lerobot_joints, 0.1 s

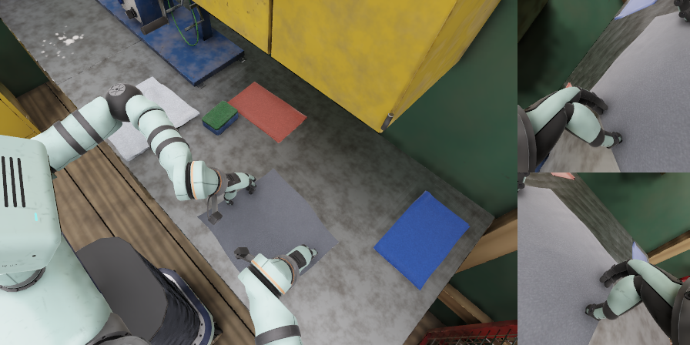R joints 80 98 -59 138 88 -84 101, 472 -283 12, 1 0 -100, 99 -13 1, 45, tips 13 11 104, 18 69 105, 3 69 105. L joints 105 30 -70 107 93 -114 127, 497 -67 13, 1 0 -100, -99 13 -1, 45, tips 12 -11 105, 18 -68 105, 4 -69 105. Torso joints 142. Camera 302 -350 738, 33 36 -87, 73 -69 -1
{"right_j1.pos": 80.5, "right_j2.pos": 98.0, "right_j3.pos": -59.4, "right_j4.pos": 137.5, "right_j5.pos": 88.4, "right_j6.pos": -84.2, "right_j7.pos": 100.5, "right_grip.pos": 56, "right_thumb_x.pos": 13.0, "right_thumb_y.pos": 11.3, "right_thumb_z.pos": 104.4, "right_index_x.pos": 17.8, "right_index_y.pos": 68.8, "right_index_z.pos": 105.2, "right_middle_x.pos": 3.5, "right_middle_y.pos": 68.5, "right_middle_z.pos": 104.8, "left_j1.pos": 104.6, "left_j2.pos": 29.8, "left_j3.pos": -70.2, "left_j4.pos": 106.6, "left_j5.pos": 93.1, "left_j6.pos": -113.8, "left_j7.pos": 127.3, "left_grip.pos": 56, "left_thumb_x.pos": 12.5, "left_thumb_y.pos": -10.7, "left_thumb_z.pos": 104.6, "left_index_x.pos": 17.7, "left_index_y.pos": -68.4, "left_index_z.pos": 105.3, "left_middle_x.pos": 3.6, "left_middle_y.pos": -68.8, "left_middle_z.pos": 105.1, "t1.pos": 142.0}

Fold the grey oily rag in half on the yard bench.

{"right_j1.pos": 80.2, "right_j2.pos": 98.0, "right_j3.pos": -59.6, "right_j4.pos": 137.6, "right_j5.pos": 87.8, "right_j6.pos": -83.9, "right_j7.pos": 100.6, "right_grip.pos": 45, "right_thumb_x.pos": 13.0, "right_thumb_y.pos": 16.3, "right_thumb_z.pos": 104.4, "right_index_x.pos": 17.8, "right_index_y.pos": 63.8, "right_index_z.pos": 105.2, "right_middle_x.pos": 3.5, "right_middle_y.pos": 64.6, "right_middle_z.pos": 104.8, "left_j1.pos": 104.5, "left_j2.pos": 29.7, "left_j3.pos": -70.3, "left_j4.pos": 106.5, "left_j5.pos": 93.0, "left_j6.pos": -113.7, "left_j7.pos": 127.2, "left_grip.pos": 45, "left_thumb_x.pos": 12.5, "left_thumb_y.pos": -15.7, "left_thumb_z.pos": 104.6, "left_index_x.pos": 17.7, "left_index_y.pos": -63.4, "left_index_z.pos": 105.3, "left_middle_x.pos": 3.6, "left_middle_y.pos": -63.8, "left_middle_z.pos": 105.1, "t1.pos": 141.3}
